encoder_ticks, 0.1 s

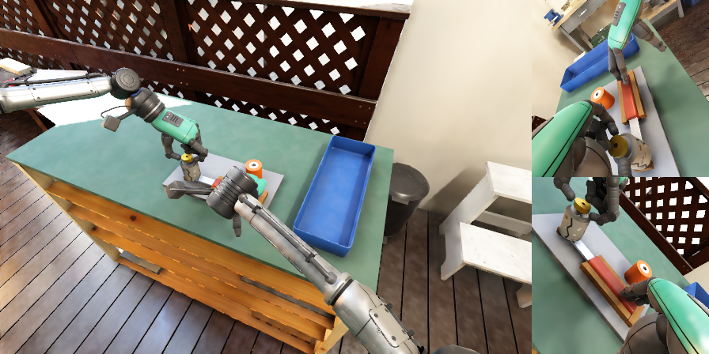R joints 69 4 -85 82 32 -64 54, 493 166 47, 1 1 -100, 87 49 1, 96, tips 15 -12 123, 21 106 124, 4 106 125, -13 107 122, -28 104 102. L joints 77 69 -82 79 120 -59 -68, 519 359 80, -1 1 -100, -43 90 1, 19, tips 17 -23 106, 17 -71 107, 6 -43 74, -10 -40 66, -21 -39 59. Torso joints 239. Base. Camera 235 -81 541, 56 38 -74, 56 -83 -1
2838,2097,1085,2982,2416,1315,2668,96,15,-12,123,21,106,124,4,106,125,-13,107,122,-28,104,102,2919,2838,1110,2951,3408,1378,1272,19,17,-23,106,17,-71,107,6,-43,74,-10,-40,66,-21,-39,59,239,0,0,2048

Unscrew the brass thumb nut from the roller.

2838,2096,1085,2977,2423,1314,2663,96,15,-12,123,21,106,124,4,103,126,-13,107,122,-28,104,102,2933,2701,1138,2750,3424,1118,952,19,17,-23,106,17,-71,108,6,-43,74,-10,-40,66,-21,-39,59,239,0,0,2048
